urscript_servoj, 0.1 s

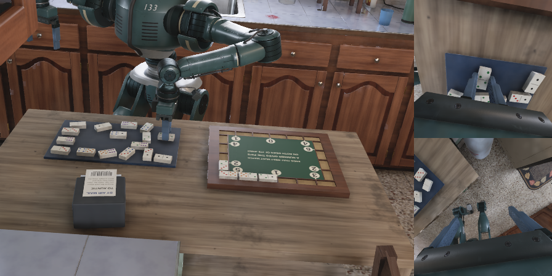R joints 120 53 -97 119 -66 97 -114, 364 -203 1063, 0 0 -100, 0 -100 0, 110. L joints 108 68 -118 120 -90 77 163, 378 297 882, -1 0 -100, 93 38 -1, 24. Torso joints 353. Base. Camera 1523 1001 1647, -78 -38 -50, -48 88 7
servoj([2.1007, 0.9313, -1.6919, 2.0705, -1.1473, 1.6876, -1.9965]) # right
rq_move(0) # right
servoj([1.8812, 1.1910, -2.0617, 2.1014, -1.5669, 1.3426, 2.8398]) # left
rq_move(200) # left
set_torso([0.353])
set_base([0.000, 0.000, 0.0000])

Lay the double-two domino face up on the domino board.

servoj([2.1009, 0.9304, -1.6918, 2.0706, -1.1471, 1.6876, -1.9957]) # right
servoj([1.9209, 1.2291, -2.0348, 2.0963, -1.5300, 1.4018, 2.7165]) # left
rq_move(221) # left
